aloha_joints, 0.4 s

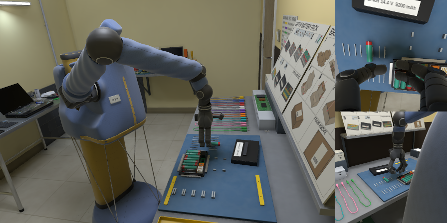R joints 120 16 -119 108 -60 23 -113, 697 32 865, -2 3 -100, 41 -91 -4, 18, tips 0 -21 159, 15 20 160, -15 20 161. Torso joints 526. Base. Camera 1243 -867 1454, -61 71 -36, 78 62 -10
[2.096, 0.271, -2.081, 1.880, -1.047, 0.393, -1.975, 0.12, 0.000, -0.021, 0.159, 0.015, 0.020, 0.160, -0.015, 0.020, 0.161, 0.526, 0.000, 0.000, 0.000]

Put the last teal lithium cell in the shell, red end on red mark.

[2.077, 0.139, -2.053, 1.811, -1.063, 0.390, -1.899, 0.12, 0.000, -0.021, 0.159, 0.015, 0.020, 0.160, -0.015, 0.020, 0.161, 0.526, 0.000, 0.000, 0.000]
